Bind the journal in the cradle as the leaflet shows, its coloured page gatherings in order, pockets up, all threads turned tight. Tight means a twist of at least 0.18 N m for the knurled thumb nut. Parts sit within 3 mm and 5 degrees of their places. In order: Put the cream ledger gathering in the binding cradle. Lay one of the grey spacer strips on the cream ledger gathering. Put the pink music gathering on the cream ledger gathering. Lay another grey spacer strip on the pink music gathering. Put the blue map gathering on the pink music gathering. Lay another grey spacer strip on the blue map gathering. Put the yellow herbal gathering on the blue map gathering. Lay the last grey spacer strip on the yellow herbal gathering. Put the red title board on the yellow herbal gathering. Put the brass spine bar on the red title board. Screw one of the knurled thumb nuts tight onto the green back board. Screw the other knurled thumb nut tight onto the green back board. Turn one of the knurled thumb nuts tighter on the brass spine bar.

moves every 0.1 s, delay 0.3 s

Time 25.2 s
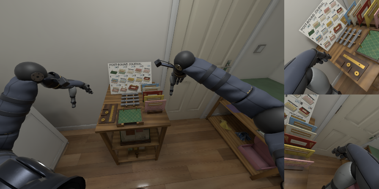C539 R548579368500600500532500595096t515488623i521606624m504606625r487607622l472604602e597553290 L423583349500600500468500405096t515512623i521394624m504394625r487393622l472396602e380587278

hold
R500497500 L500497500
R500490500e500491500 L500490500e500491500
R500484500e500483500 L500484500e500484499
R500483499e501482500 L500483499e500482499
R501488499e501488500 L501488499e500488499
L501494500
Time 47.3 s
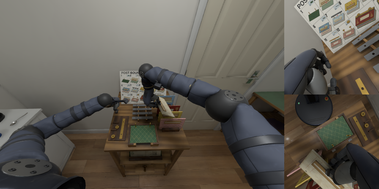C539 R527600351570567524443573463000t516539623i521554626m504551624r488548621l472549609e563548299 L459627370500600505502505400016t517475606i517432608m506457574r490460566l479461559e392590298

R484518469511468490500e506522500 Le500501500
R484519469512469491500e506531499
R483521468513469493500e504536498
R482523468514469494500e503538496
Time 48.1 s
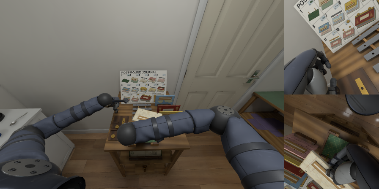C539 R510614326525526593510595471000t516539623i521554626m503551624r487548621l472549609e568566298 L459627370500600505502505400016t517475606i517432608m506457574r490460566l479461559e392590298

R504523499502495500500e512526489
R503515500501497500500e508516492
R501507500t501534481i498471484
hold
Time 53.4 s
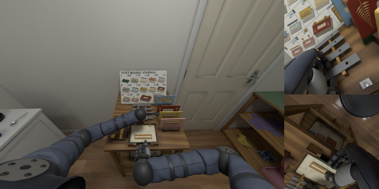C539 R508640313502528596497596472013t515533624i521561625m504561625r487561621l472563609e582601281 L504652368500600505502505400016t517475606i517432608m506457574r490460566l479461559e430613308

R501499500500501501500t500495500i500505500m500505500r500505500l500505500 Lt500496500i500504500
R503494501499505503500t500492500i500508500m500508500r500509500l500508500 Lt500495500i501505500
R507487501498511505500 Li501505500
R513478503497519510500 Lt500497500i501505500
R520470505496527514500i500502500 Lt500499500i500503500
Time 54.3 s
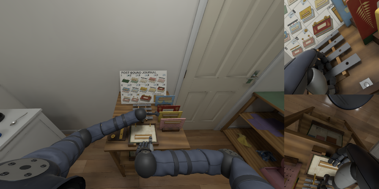C539 R515631314524534591474592472029t515525624i521569625m504569625r487570621l472571609e583603279 L504652368500600505502505400009t517470607i518437608m506457574r490460566l479461559e430613308

R533477513500534517500e528463510 L500498500t500497500m500500497r500500497l501500497
R532481515501534518500e531462505 L500496499m500500497l500499498
R531484517503534518500e531463500 L501490499m500500497r500499498
R529487518504534518500e526478494 L501485498l500499499
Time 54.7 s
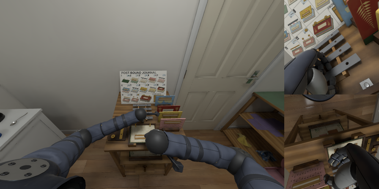C539 R531620317556547568442581492029t515525624i521569625m504569625r487570621l472571609e590597280 L504652368500600505503505400008t518470606i518438608m506457571r490460563l479461557e430613308

R528489519505534519500e520496488 L500479493
R528490519505534519500 L500473486m500499499r499499498l500499499
R527491518505533519500 L501472477
R525492518505532520500 L501475471
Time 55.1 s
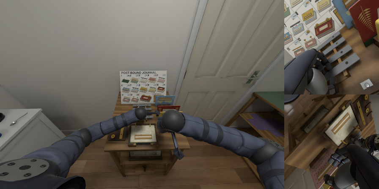C539 R545613323568563536427562530029t515525624i521569625m504569625r487570621l472571609e603583280 L504648367500600505503505400008t518470606i518438608m506457567r490460561l479460555e430612308

R521494517505531521500 L501482469
R516496516506530522500 L501490471e498501498
R511498516507529522500 L501497478
R510499515507529523500 L500499487
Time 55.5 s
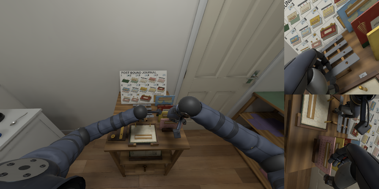C539 R556609331557582508438537569029t515525624i521569625m504569625r487570621l472571609e609586274 L504637358500600505503505400008t518470607i518437608m506456566r490459559l478459554e429611309

R509499514507528523500 L500500493
R509499512506526521500
R507500509505520516500
R504500506503513510500
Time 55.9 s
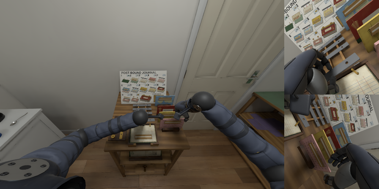C539 R561609337526596497467512594029t515525624i521569625m504569625r487570621l472571609e611592268 L504634348500600505503505400008t518470607i518437608m506456566r490459559l478459554e429612308

R502500503 L500500500
R500500501501501501500
hold
R500500499
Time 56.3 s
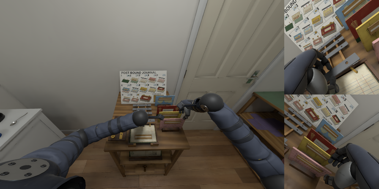C539 R563609342501600500496500600029t515525624i521569625m504569625r487570621l472571609e611598264 L504634348500600505503505400008t518470607i518437608m506456566r490459559l478459554e429612308

hold
hold
L500501499501501500500
L500501498502502500500
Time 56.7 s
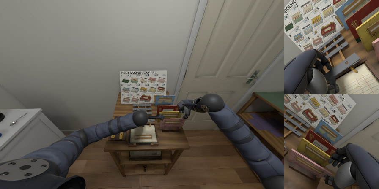C539 R563609342500600501497499600029t515525624i521569625m504569625r487570621l472571609e611598263 L504634348500600505503505400008t518470607i518437608m506456566r490459559l478459554e429612308

L500502497503503500500
L500503496504504500500
L500504497503503500500
L500505498501502500500
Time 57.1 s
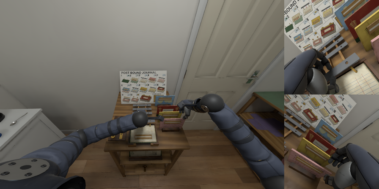C539 R563609342500600501497499600029t515525624i521569625m504569625r487570621l472571609e611598263 L504635347500600507501507400008t518470607i518437608m506456566r490459559l478459554e428612307

L500505499
L500506500
L500507500
L500507500
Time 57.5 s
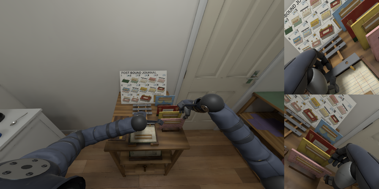C539 R563609342500600501497499600029t515525624i521569625m504569625r487570621l472571609e611598263 L504637346500599510497510401008t518470607i518437608m506456566r490459559l478459554e426613306

L500510500
L500513500
L500514500
L500514499501500500500
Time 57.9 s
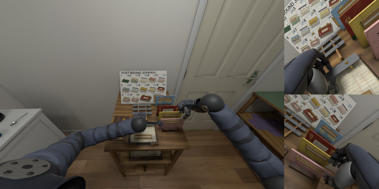C539 R563609342500600501497499600029t515525624i521569625m504569625r487570621l472571609e611598263 L504640346500599510497510401008t518470607i518437608m506456566r490459559l478459554e425613305

L500511499
L500506500
L500503500
hold
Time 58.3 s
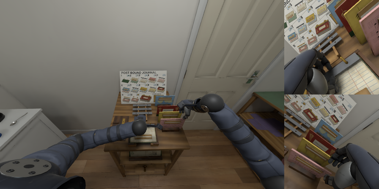C539 R563609342500600501497499600029t515525624i521569625m504569625r487570621l472571609e611598263 L504646346500599511497511401008t518470607i518437608m506456566r490459559l478459554e425615303

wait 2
Lt499499499i500502499
Lt500499500i500501500
Lt500502500i500498500
Lt500503500i500497500
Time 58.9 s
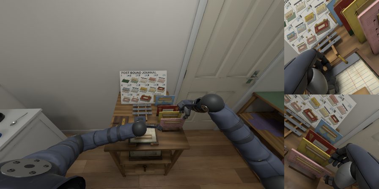C539 R563609342500600501497499600029t515525624i521569625m504569625r487570621l472571609e611598263 L504647346500599511497511401008t518470607i518437608m506456566r490459559l478459554e424615302

Lt500505501i500496500
Lt499503500i499496500m500501504r500500502l500500502
Lm500501505
Lm500500506l501502503
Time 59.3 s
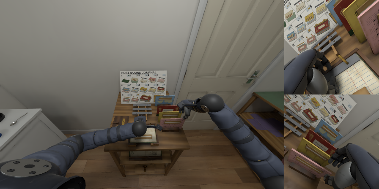C539 R563609342500600501497499600029t515525624i521569625m504569625r487570621l472571609e611598263 L504647346500599511497511401011t518471606i518436608m506456566r490459559l478459554e424615302

Lm500500504r500500502l501502503
L500499500r500500502l501501503
L500497500r500500502
L500493500m500500501r500500502l500500502
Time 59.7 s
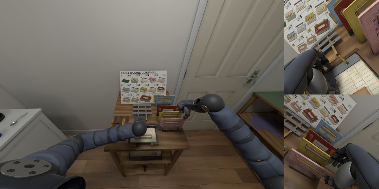C539 R563609342500600501497499600029t515525624i521569625m504569625r487570621l472571609e611598263 L504647346500599511497511401015t517474606i517432608m506457571r490459561l478460556e425615302

L500486500r500500502
L500476500r500500502e502493510
R499500500 L496470502
R497501501500499500500 L490467506499500500500r500501501
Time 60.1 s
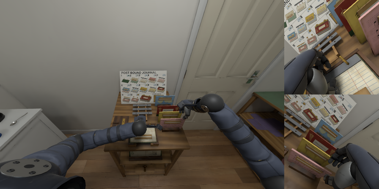C539 R563609342500600501497499600029t515525624i521569625m504569625r487570621l472571609e611598263 L504646346500599511497511401015t517474606i517432608m506457574r490459564l479461559e425615302

R490503503501497500500 L479471513499499500500
R482506506502494500500 L467479521499499500500
R478508508503493500500 L458487527498499500500
R477511508503493500500 L455494530498498500500e463477496
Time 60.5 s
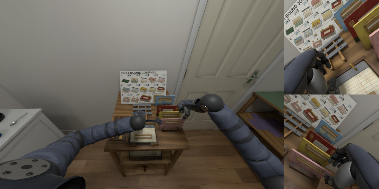C539 R562609342500600501497499600029t515525624i521569625m504569625r487570621l472571609e610598263 L502633347501599511497511401015t517474606i517432608m506457574r490459565l478461560e424611307

R482514506502494500500 L454499532498498500500
R491516503501497500500 L454500534499498500500
R496514501 L456500532499498500500
R499510500 L458501530
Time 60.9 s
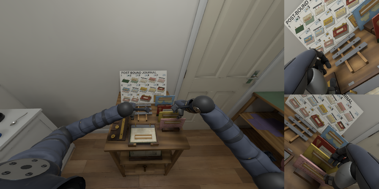C539 R554613345500600504487496599029t515525624i521569625m504569625r487570621l472571609e607600265 L486627358500600508499508400015t517474606i517432608m506457574r490460566l478461560e411603306

R500506500 L465501525499499500500
R500503500500499500500 L476500518
L487500510
L495500503
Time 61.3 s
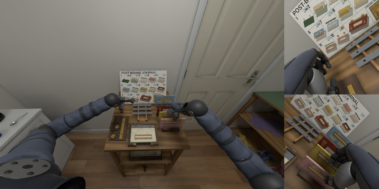C539 R551618346500600505484495599029t515525624i521569625m504569625r487570621l472571609e605603264 L466627373500600506501506400015t517474606i517432608m506457574r490460566l478461560e398594302

hold
hold
hold
R500501500t500504500i500496500m500495500r500495500l500495500
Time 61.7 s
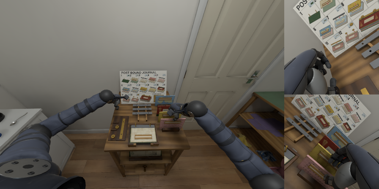C539 R551619346500600505483495598029t515525624i521569625m504569625r487570621l472571609e605603264 L459627378500600505502505400015t517474606i517432608m506457574r490460566l478461560e396592301

R501504500
R501509500t500504500i500495500m500495500r500495500l500495500
R500511500t500503500i500495500m500494500r500495500l500495500
R500511499t500503500i500495500m500495500r500495500l500495500
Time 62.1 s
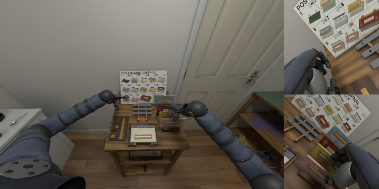C539 R551620346499600505483495598025t515527624i521568625m504567626r487568622l472569609e605603264 L459627378500600505502505400015t517474606i517432608m506457574r490460566l478461560e396592301

R500511499t500503500i500495500m500494500r500495500l500495500
R500507500t500503500i500495500m500494500r500495500l500495500
R501503500t500503500i500495500m500494500r500495500l500495500
Rt500504500i500495500m500494500r500495500l501495500
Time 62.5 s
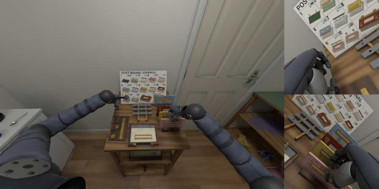C539 R551624346499600505483495598015t515531624i521562625m504560626r487561622l472563609e605605262 L459627378500600505502505400015t517474606i517432608m506457574r490460566l478461560e396592301

R500501500t500504500i500495500m500495499r500495500l501495500
Rt500504500i500495500r500495500l500496500
Rt500501500m500499500r500496500l500496500
R500499500t501514495i500493497m501496498r500494500l500495500
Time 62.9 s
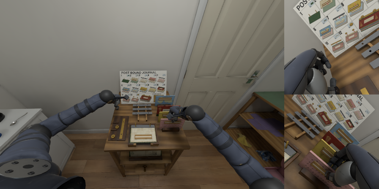C539 R552626346500600505483495598005t515534624i521556626m504553626r487555622l472556609e605606261 L459627378500600505502505400015t517474606i517432608m506457574r490460566l478461560e396592301

R500498500t503529487i499485493m501492496
R500494500t505539478i498480488m501489493
R500488500t505537480i498480489m501489494r502493497
R500479500499497499500i497478489m501487494r502492496
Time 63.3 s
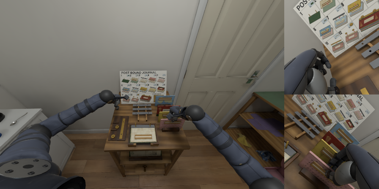C539 R551626346500600505483495598000t515537624i521553626m504551625r487549622l472551609e605606262 L459627378500600505502505400015t517474606i517432608m506457574r490460566l478461560e396592301

R500470499498492499500e506481513
R498466497495484499500t504536480m499487493
R496468493491477498500i497477488r501497499 L500500500
R491481488488472496500
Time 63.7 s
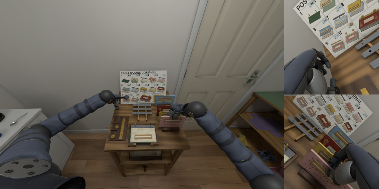C539 R551619346500600504480496598000t517538623i522553625m507550625r487547621l472549609e605604264 L459627378500600505502505400015t517474606i517432608m506457574r490460566l478461560e396592301

R487495483487470495500
R484502480487469493500i497476487m502490494
R484503480487468492500
R483498483487468491500t501536479
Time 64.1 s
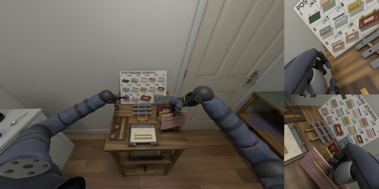C539 R549609342506599491446511584000t518539623i521554626m503549625r488545621l472549609e607593271 L459627378500600505502505400015t517474606i517432608m506457574r490460566l478461560e396592301

R482491486489469489500e481474526
R481485489491469488500e483460527
R482483491493469487500e483451526
R482486491495469486500e480450523
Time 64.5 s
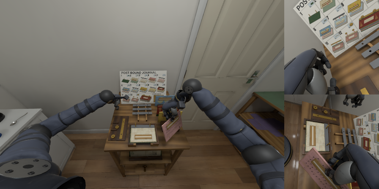C539 R542608333526594479417533545000t518539623i522554626m502549625r488545621l472549609e601587280 L459627378500600505502505400015t517474606i517432608m506457574r490460566l478461560e396592301

R482492491496469485500t500535480i497475487m503490494e478453518
R482497491498469485500e473456516
R482501491500469485500e472459512 Le500500500
R483506490502470485500e471467509
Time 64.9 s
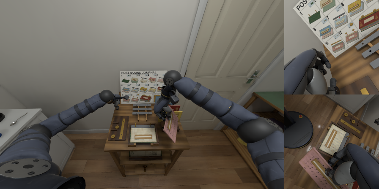C539 R535602329554584490416554500000t518539623i522554626m502549625r488545621l472549609e593567291 L459627378500600505502505400015t517474606i517432608m506457574r490460566l478461560e396592301

R483509490504470486500e473483507
R483512490505469486500e475499506
R484515490507469487500e478505505
R485521490509469488500e481512504
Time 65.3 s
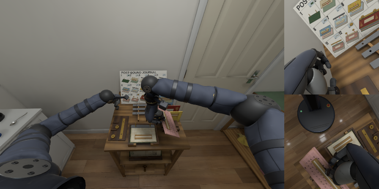C539 R528602327570568520440572465000t517539623i521554626m502549625r488545621l472549609e581549296 L459627378500600505502505400015t517474606i517432608m506457574r490460566l478461560e396592301

R485524491510469489500e486524503 Le499499500
R485526491511469490500t499535481m503489494e489534501
R486527492512470492500e494539498
R487527493513471493500e499541495
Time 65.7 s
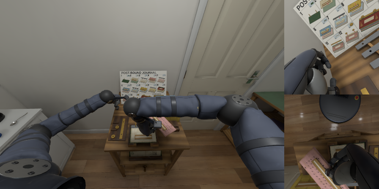C539 R521610324562550560476586454000t517539623i521554626m502549625r488545621l472549609e571552299 L459628378500600505502505400015t517474606i517432608m506457574r490460566l478461560e396592301

R487526493513472495500e504538493
R488525494513473496500m503488493r501498499e508536491
R489522495512475497500e512534489
R492517496509481498500e511526490
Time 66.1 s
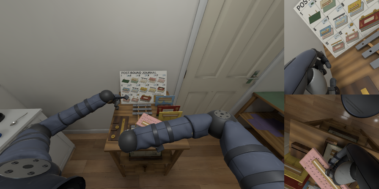C539 R513621322533529590506594467000t517539623i521554626m502549625r488545621l472549609e568568298 L459628378500600505502505400015t517474606i517432608m506457574r490460566l478461560e396592301

R495511498506488499500t498535481m500490494e509518492
Re505510495
hold
Rm503488493r500497498
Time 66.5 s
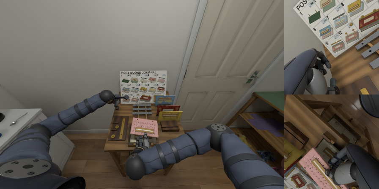C539 R508629320502514599518597486000t517539623i521554626m505549625r488545621l472549609e572582294 L459627378500600505502505400015t517474606i517432608m506457574r490460566l478461560e395592301

R500500500
hold
R500500500500499499500e500503499
R500501500500499498500e501506498
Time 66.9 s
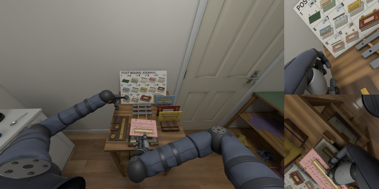C539 R508630320500513599519597487000t516539623i521554626m502549625r488546621l472549609e573584292 L459627378500600505502505400015t517474606i517432608m506457574r490460566l478461560e396592301

R500503499500499496500e499507497
R500504499500498494500e498507497
R500505500500498494500e498508497
R500506500500498496500e499509496
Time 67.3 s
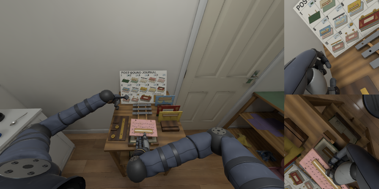C539 R507630320499513599521597488000t516539623i521554626m503549625r487546621l472549609e574585292 L459627378500600505502505400015t517474606i517432608m506457574r490460566l478461560e396592301

R500507499500499498500e500510495
R501507499e501510495
R501507500e501511494
R500506500e502511494
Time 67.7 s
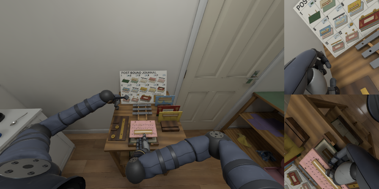C539 R507633320497513599528595488000t516539623i521554626m503549625r487546621l472549609e573589290 L459628378500600505502505400015t517474606i517432608m506457574r490460566l478461560e396592301

R500505500e501510494
R500503500t498535480i498475486r501498499e501508495
Re501505497
hold
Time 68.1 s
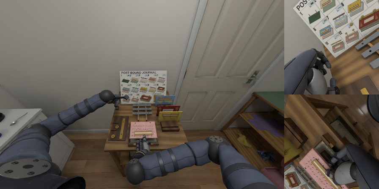C539 R507636320497513599529595488000t516539623i521554626m503549625r487546621l472549609e573594288 L459627378500600505502505400015t517474606i517432608m506457574r490460566l478461560e396592301

hold
hold
R500500500499500500500 L507501500
R500501500498500500500 L517503500
R501503500496500500500 L531506501
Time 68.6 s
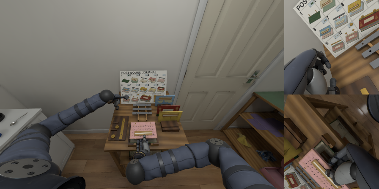C539 R507636320497513599529595488000t516539623i521553625m503549625r488546621l472549609e574596287 L459627378500600505502505400015t517474606i517432608m506457574r490460566l478461560e396592301

R501504501494500501500 L543508502
R500504501493500502500 L550510501
R500503501493500501500t497535481i498475487m502487492 L552511501e542516517
R500503501495500500500 L552511501e543512516
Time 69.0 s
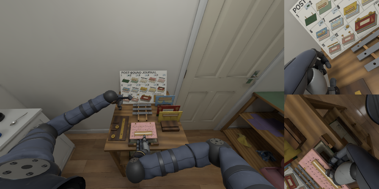C539 R507637320497517599529595485000t516539623i521553625m503549625r488547621l472549609e574596287 L466629378500600505502505400015t517474606i517432608m506457574r490460566l478461560e402596304

R500502500497500500500 L550511501
Rm500489494 L542513501
R501500500 L532515501
L518518500
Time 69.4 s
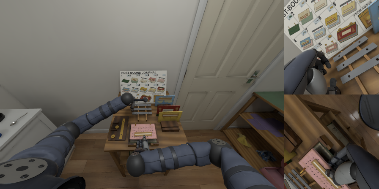C539 R507639321497526596527593476000t516539623i521553625m505550625r488547622l472549609e575596286 L489634379500600505502505400015t517474606i517432608m506457574r490460566l478461560e420603312

Rt498535481m501488493 L507519500
L501516500
L500510500
Rm502487492 L500504499
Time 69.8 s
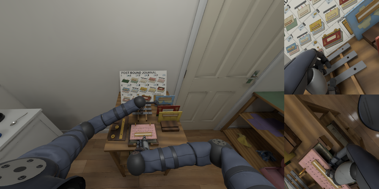C539 R507640321497527596527593474000t515538623i521553625m504550626r488547622l472549609e575596286 L503640379500600505502505400015t517474606i517432608m506457574r490460566l478461560e433607314

L500501499
hold
hold
Rt498519492i499487494m501493496r500498499 L500501500
